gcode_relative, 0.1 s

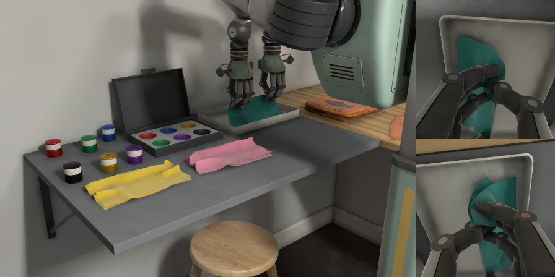R 580 -189 78, 0 1 -100, -100 1 0, 0, tips 0 -1 141, 23 -2 142, 0 14 148, -23 1 143. L 574 -39 79, 0 -1 -100, 100 -1 0, 0, tips 0 9 143, 23 9 141, 0 -8 148, -23 3 144. Base. Camera -474 875 479, 75 -56 -35, -60 -80 -1

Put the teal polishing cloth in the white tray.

T1 G91 G1 X9.6 Y0.1 Z-6.8
T2 G91 G1 X9.6 Y0.0 Z-6.8
